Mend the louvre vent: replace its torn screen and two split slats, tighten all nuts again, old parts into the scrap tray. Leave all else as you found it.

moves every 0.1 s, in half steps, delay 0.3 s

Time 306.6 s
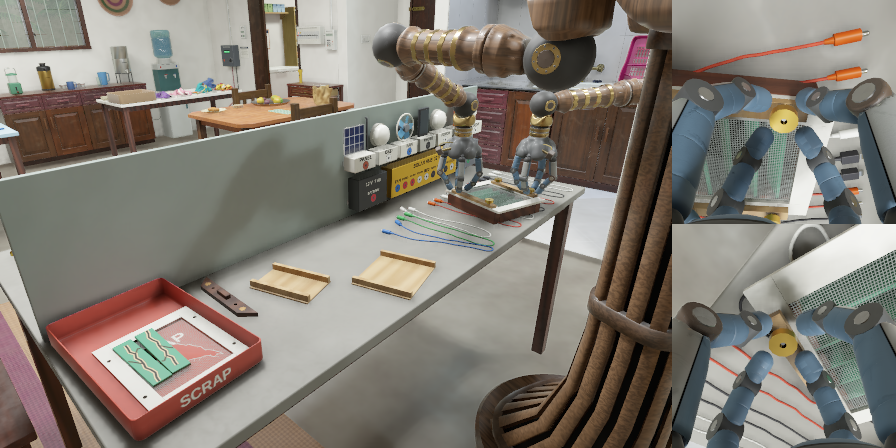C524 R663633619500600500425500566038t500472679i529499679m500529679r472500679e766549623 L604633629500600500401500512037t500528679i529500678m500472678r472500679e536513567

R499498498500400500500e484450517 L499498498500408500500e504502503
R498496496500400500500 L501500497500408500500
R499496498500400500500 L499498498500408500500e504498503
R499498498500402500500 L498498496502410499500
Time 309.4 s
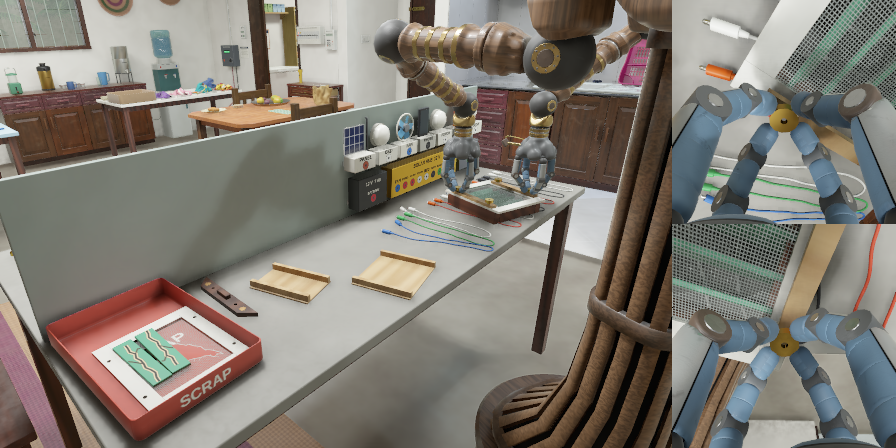C524 R664633619500600500600500498021t500480678i521500678m501521678r480500677e747503634 L604633629500600500596500527024t500522679i523500679m500478679r478501679e537511567

R498496496502598499500 L498496496500592500500i495501498m501506497r507500496
R498498496502600499500e514534497 L498498496502592499500e501504502
R500498496500598500500 L499498498502592499500
R501496497500598500500 L499496498500592500500e500504500
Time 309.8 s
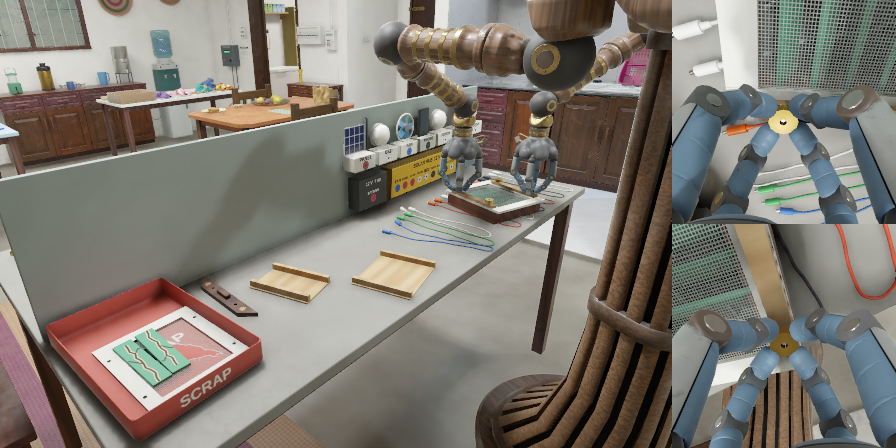C524 R664633619500600499579500439021t500480678i521500678m500521678r480500677e752509634 L604633629500600499595500468022t500520678i521500677m499479678r480500678e537511567

R499498498500598500500 L499498498500592500500
R498498496500598500500e513538496 L499498498500592500500e501506502
R498496496500600500500 L501496497500592500500
R498496496499598498500 L501498497500592500500i495502497m502506497r506499497e504508504
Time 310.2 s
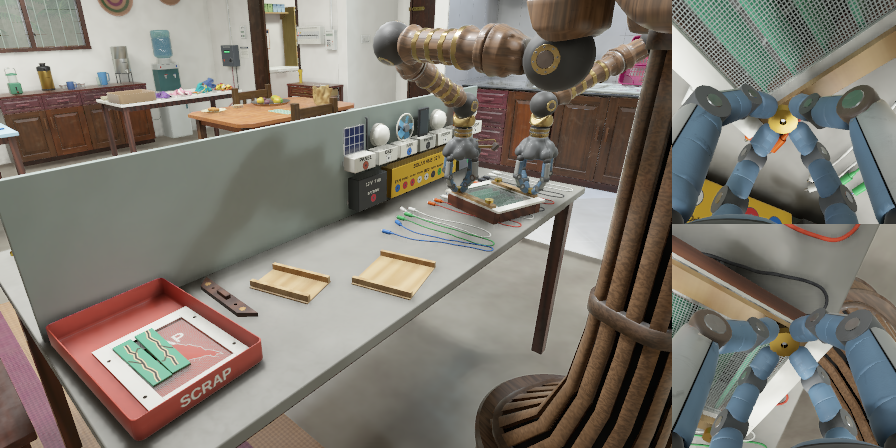C524 R664633619500600500516500401021t500480678i521500678m500521678r480500678e757517632 L604633629500600500552500414022t500520678i521500678m499479678r480501678e536512567

R499496498500598500500 L500498496500592500500
R499498498502598499500 L500496496500592500500e500502500
R498496496502598499500 L500496496500592500500
R498496496500598500500e508544489 L501498497502592499500e501504502
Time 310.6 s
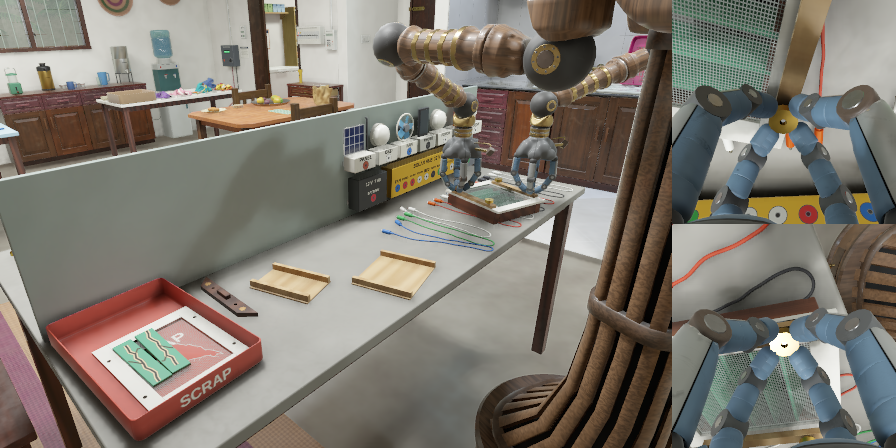C524 R664633619500600499445499417021t500480678i521500678m500521678r480500678e760525631 L604633629500600500485500401021t500520678i521500678m499479678r480500678e536512567

R498498496500600500500 L499498498502592499500
R498496496500600500500 L501496497500592500500e504504503
R498496496500598500500e506548486 L501496497500592500500
R499498498500598500500t500506497i495501498m500494497r505499498 L501496497500592500500
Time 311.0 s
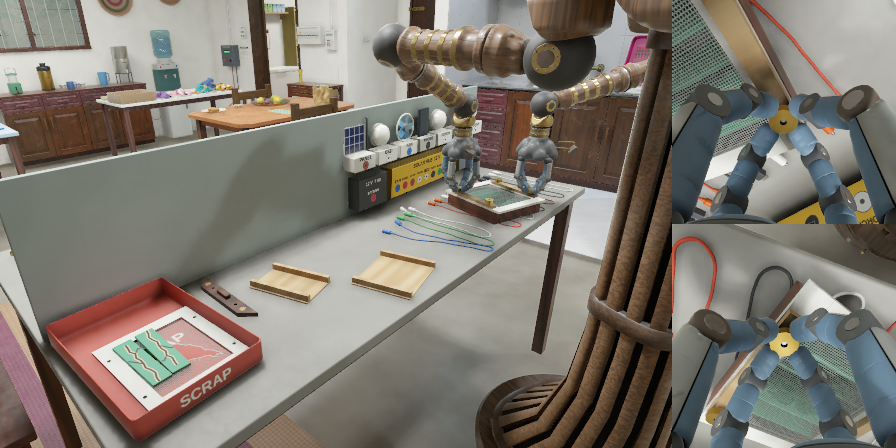C524 R664633619500600500403500477021t500480679i521500678m501520678r480500677e764535628 L604633629500600500425500434021t500520678i521501677m500479678r480500678e536513567

R499498498500598500500 L498498496500594500500e501510502
R498496496500600500500 L498498496500594500500
R498498496500602500500e500552482 L498498496502596499500i496500499r506500497e499504503
R498496496502602499500 L499496498502596499500
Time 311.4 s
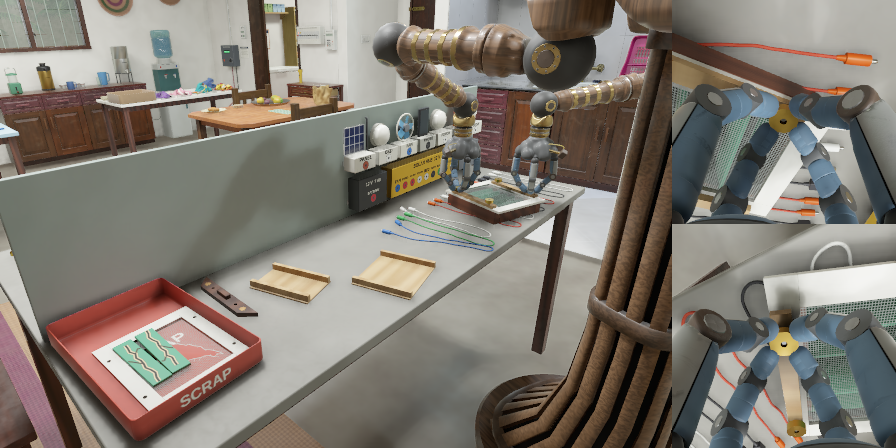C524 R664633619500600500413500549021t500479679i521500678m500520678r480499678e767546624 L604633629500600500400500498021t500520678i521501677m501479678r480500678e536513567

R498496496502602499500 L499496498500596500500e504504503
R499498498500604500500 L498498496500596500500
R499498498500604500500e495560471 L500498496500596500500e504504503
R499496498500602500500 L498498496502596499500
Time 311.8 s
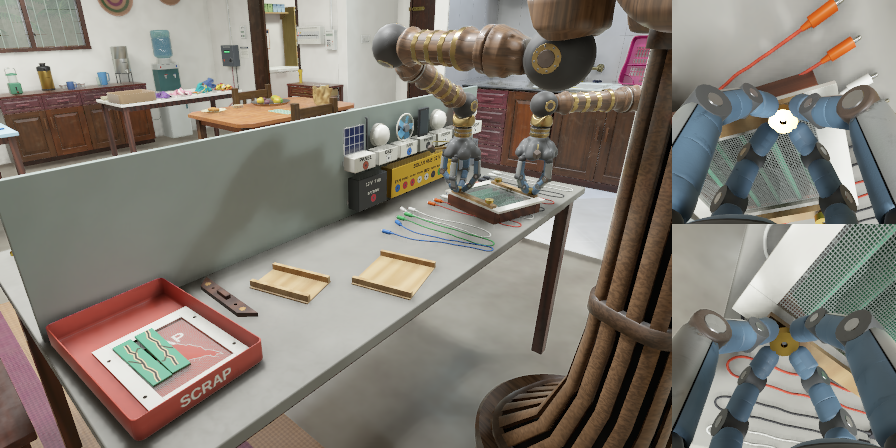C524 R664633619500600500471500596021t500480678i521500678m500520678r480499678e768558619 L604633629500600500424500565021t500520678i521501678m501479678r480500678e535514566

R499498498502602499500 L499498498502596499500e500502500
R498496496502602499500 L499496498500596500500i495500498
R498496496500594500500e482556469 L499498498501588502500e504504503
R499498498500584500500 L499498498500578500500
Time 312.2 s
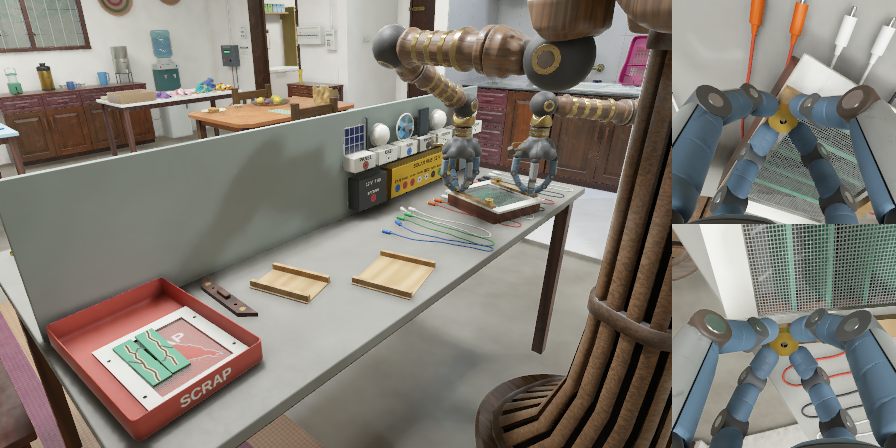C524 R664633619500600500547500588021t500480679i521500678m500520678r480499678e767572612 L604633629500600500486500599021t500520678i521501678m501479678r480500678e535514566

R499496498502566499500 L498496496500562500500e500502500
R500496496501548497500 L498498496502546499500
R500498496501528497500 L499498498502526499500
hold
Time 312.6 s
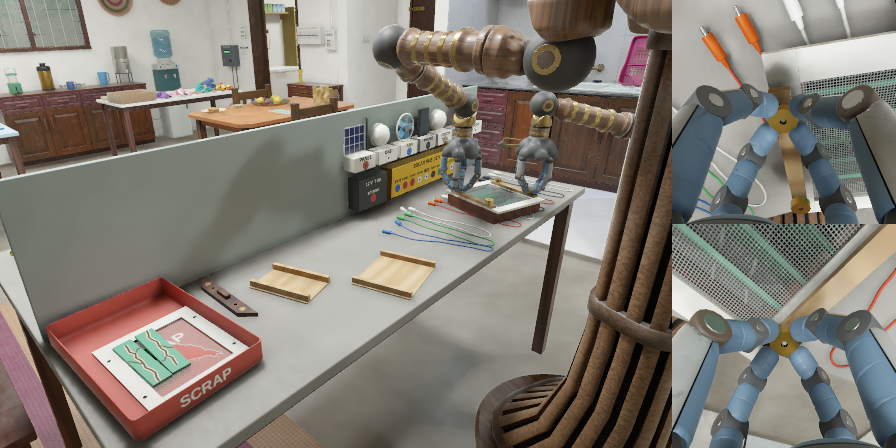C524 R664633619500600499593501536021t500480678i521500678m500521678r480499678e764585604 L604633629500600499551501586021t500520678i521500678m501479678r480500678e536514567

R499496498t500504498i497500499m499497499r503499499 Lt500497499i498500499m500503499r504501498
L499496498500500500500
Rm499496498r503499498
Ri498500499m500496498 Lt500497499
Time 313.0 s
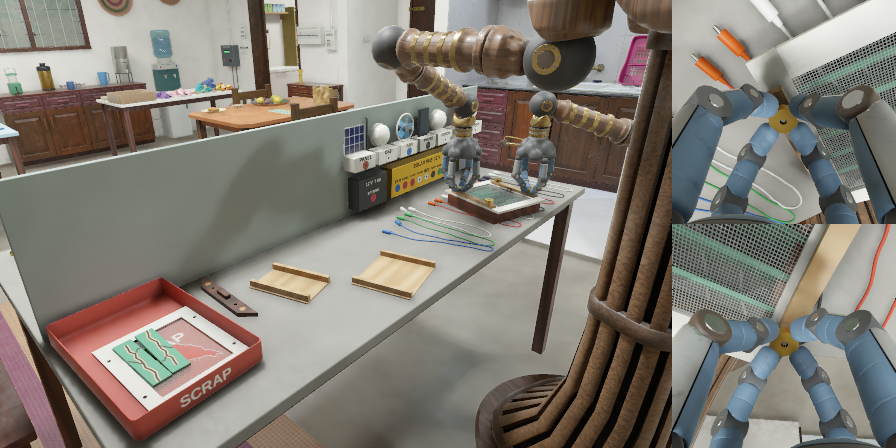C524 R664633619501600500599499512021t500480678i521500678m501521678r480499678e762590601 L604633629500600500568500573021t500520678i521500678m500479678r480500678e535514566

R501498497t500502499i499500499m500499499r501500499 L498498496500498500500t500499499i499500499m500502499r502500499
R501498497501498502500t500499500i501500500m500501500r500500501 Lt500501500i501500500m500499500r499500500
Rt500499500i501500500r499500500 L499498498500498500500t500501500r499500500
R499496498500496500500t500498500i502500500m500502500r498500500 L501496497500496500500t500502500i502500500m500498500r498500500
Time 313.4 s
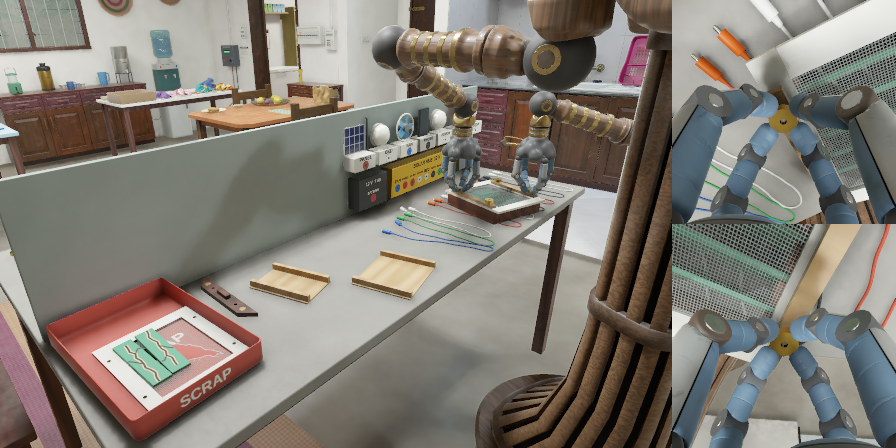C524 R663633619501600500599499513022t500480678i521500678m500521679r479499678e762590602 L604633629500600500568500573022t500520679i521500678m500479678r479501678e535514566

R499496498500478500500t500498500i503500500m500503500r497500500e502478517 L501496497500480500500t500502500i503500500m500497500r498500500e504498503
R499496498500456500500t500496500i505500500m500505500r495500500 L498496496500458500500t500505500i505500500m500495500r496500500
R498496496500430500500t500495500m500505500r495500500 L498498496500436500500t500505500r495500500e500500500
R498498496500410500500t500496500i503500500m500504500r496501500 L498498496500418500500t500504500i503500501
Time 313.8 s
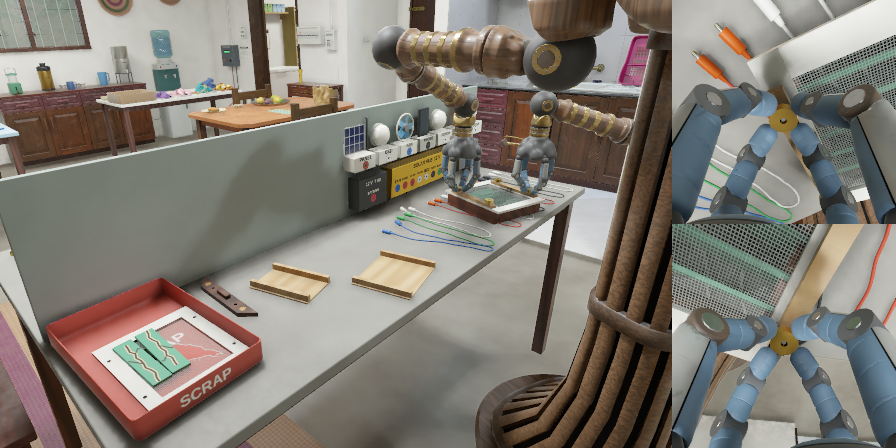C524 R663633619500600500599500517026t500477679i523500678m500523679r478499678e762589601 L604633629500600500565500576026t500523679i523500678m500477678r477501678e535514566

R499498498500402500500e512436541 L499498498500408500500i502500501m500498501e503502501
R499498498500402500500t500499500 L498498496500406500500t500501500r498499501
R499496498500402500500e507436537 L499498498500408500500e503502501
R498498496498400501500i501500500 L499498498500408500500
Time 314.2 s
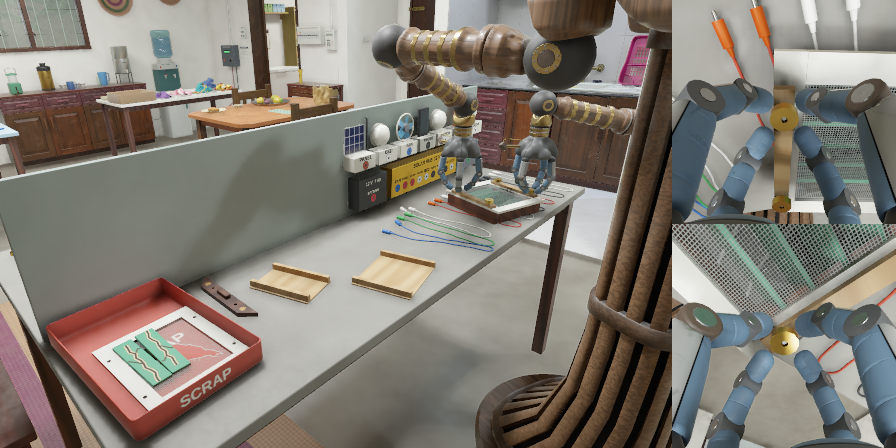C524 R663633619500600500574499567036t500472679i528500678m500528678r473500678e765580608 L604633629500600500519500598036t500528679i528500678m500473678r473501678e535514566

R499498498498400501500e502440530 L499498498500408500500e504500503
R501498497500400500500r499500500 L500500496500406500500
R501496497500402500500 L500498496501406502500e504498503
R498498496500402500500 L498498496500408500500
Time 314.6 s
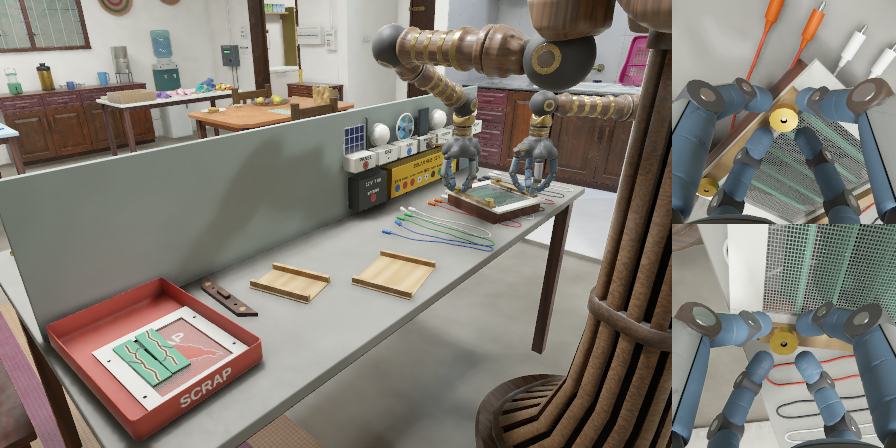C524 R663633619500600500508500600037t500472679i528500678m500528679r472500678e767566616 L604633629500600500451501587037t500529679i528500679m500472679r471500679e535514566

R499498498500400500500e491440527 L499498498500408500500e503502505
R499498498500400500500 L499500498500406500500
R499496498500400500500 L501498497500408500500e504500503
R499498498500400500500 L501498497500408500500
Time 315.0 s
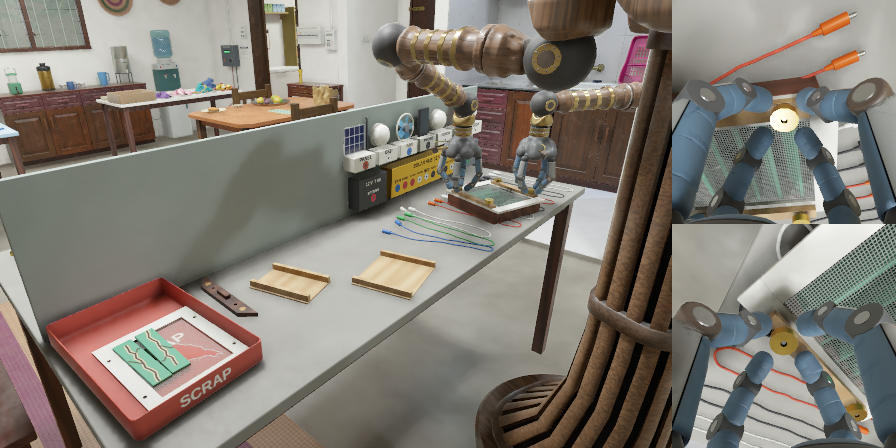C524 R663633619500600501437499578037t500472679i529500678m500528679r471500678e767554621 L603633629500600500406500534037t500529679i528500679m500472679r471500679e535513566

R499498498500402500500 L499496498500408500500e504500503
R499498498499402498500e487450518 L499498498500406500500
R499498498500400500500 L499498498500406500500
R498498496500400500500 L498498496500408500500
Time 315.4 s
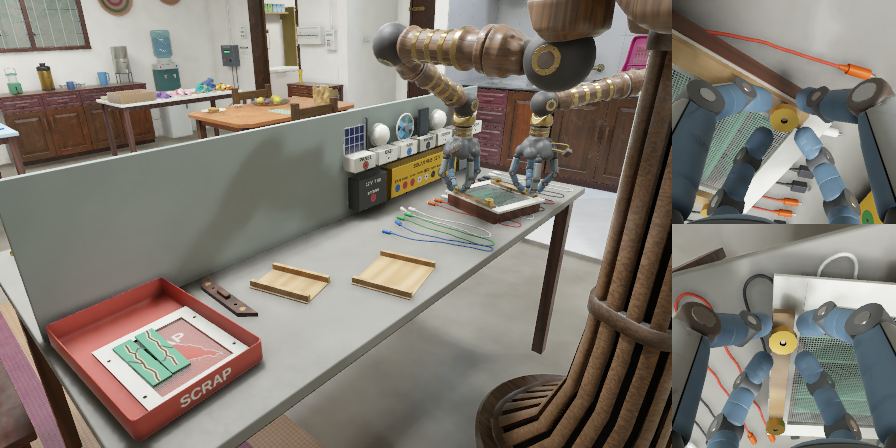C524 R663632619499600500401499513037t500472679i529500678m500528679r471500678e765542626 L604633629500600500406500465037t500529679i528500679m500472679r471500679e536512567

R500498496500400500500e480454514 L498500496502408499500e501504502
R499496498500400500500 L499498498502408499500
R499498498500400500500 L499498498500408500500e504500503
R499498498500402500500 L498500496500406500500
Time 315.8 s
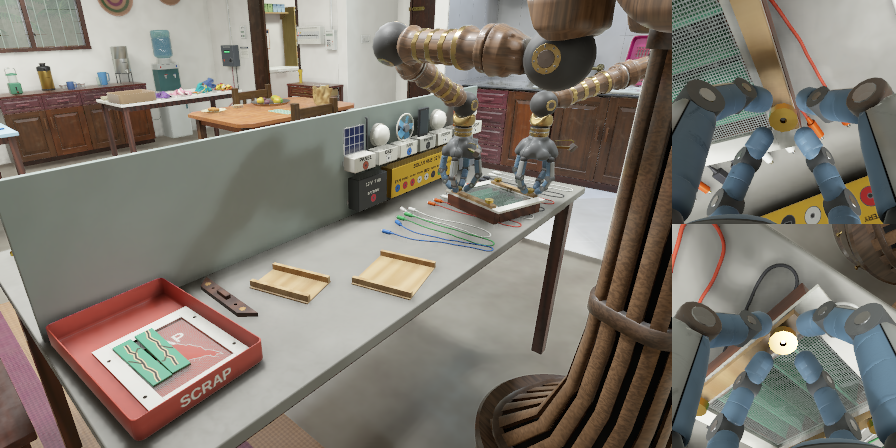C524 R663633619500600500419500442037t500472679i529500678m500528679r471500678e763532629 L604633629500600500452500412037t500529679i528500679m500472679r471500679e536512567

R501498497500402500500e478460509 L501498497500406500500e504500503
R500498496500400500500 L498498496500408500500
R498498496500400500500 L498498496500408500500e504500503
R499498498500400500500 L498498496500406500500
